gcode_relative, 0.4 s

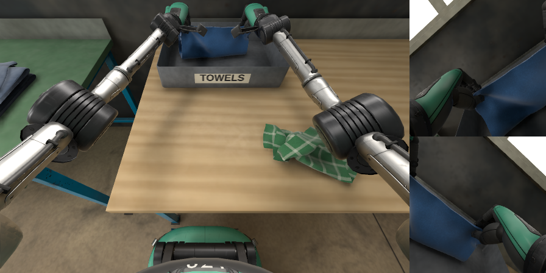R 862 -151 123, 65 8 -75, 74 12 66, 0, tips 16 39 125, 22 54 127, 3 54 129, -12 47 121, -27 49 109. L 863 71 126, 66 -9 -75, -74 9 -67, 1, tips 16 -37 125, 22 -54 127, 3 -52 128, -13 -47 122, -28 -49 109. Base. Head 0 45. Camera 168 0 410, 55 0 -84, 0 -100 0

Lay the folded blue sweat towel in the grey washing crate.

T1 G91 G1 X-28.5 Y-0.8 Z-23.2 A-1.6 B9.4 C-0.3 S0.0
T2 G91 G1 X-29.3 Y-0.5 Z-24.3 A1.5 B9.8 C-0.3 S0.0
